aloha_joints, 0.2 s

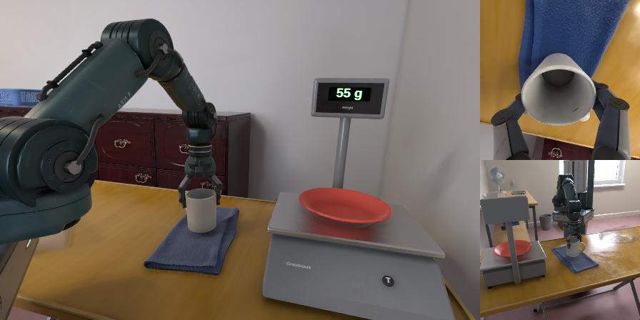R joints -4 -37 41 87 0 51 -121, 489 258 94, 0 0 -100, -95 31 0, 69, tips 0 -44 122, 10 41 123, -10 38 123. Torso joints 445. Camera 270 -364 360, 46 86 -23, 88 -47 2
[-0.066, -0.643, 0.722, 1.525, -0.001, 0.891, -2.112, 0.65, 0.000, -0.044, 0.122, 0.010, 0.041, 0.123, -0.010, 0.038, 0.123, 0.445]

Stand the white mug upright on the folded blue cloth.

[-0.064, -0.646, 0.747, 1.532, -0.003, 0.857, -2.110, 0.51, 0.000, -0.022, 0.121, 0.010, 0.021, 0.121, -0.010, 0.020, 0.121, 0.446]
